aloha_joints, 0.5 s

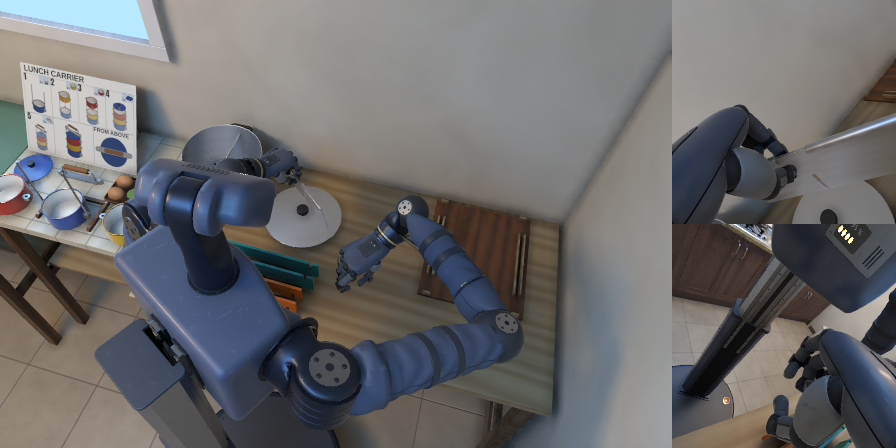R joints 77 27 -87 100 -50 93 87, 328 -49 300, -25 6 -97, -94 22 26, 10, tips 17 29 107, 17 65 108, 6 43 74, -10 40 66, -21 39 59. L joints -9 29 9 139 21 -69 19, 462 289 290, 40 -4 -92, -92 -1 -40, 0, tips 15 -41 124, 16 -53 125, 7 -45 63, -10 -43 56, -22 -42 51. Torso joints 878. Base. Camera -120 -427 1325, 43 41 -80, 71 -71 1
[-0.161, 0.513, 0.159, 2.434, 0.371, -1.199, 0.331, 0.00, 0.015, -0.041, 0.124, 0.016, -0.053, 0.125, 0.007, -0.045, 0.063, -0.010, -0.043, 0.056, -0.022, -0.042, 0.051, 1.339, 0.479, -1.512, 1.741, -0.875, 1.622, 1.510, 0.11, 0.017, 0.029, 0.107, 0.017, 0.065, 0.108, 0.006, 0.043, 0.074, -0.010, 0.040, 0.066, -0.021, 0.039, 0.059, 0.878, 0.000, 0.000, 0.000]

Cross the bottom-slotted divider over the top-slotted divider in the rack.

[-0.148, 0.614, 0.356, 2.387, 0.538, -1.298, 0.343, 0.00, 0.020, -0.061, 0.115, 0.020, -0.034, 0.115, 0.007, -0.045, 0.063, -0.010, -0.043, 0.056, -0.021, -0.042, 0.051, 1.339, 0.481, -1.512, 1.742, -0.875, 1.623, 1.509, 0.11, 0.017, 0.029, 0.107, 0.017, 0.065, 0.108, 0.006, 0.044, 0.075, -0.010, 0.040, 0.066, -0.022, 0.039, 0.060, 0.878, 0.000, 0.000, 0.001]
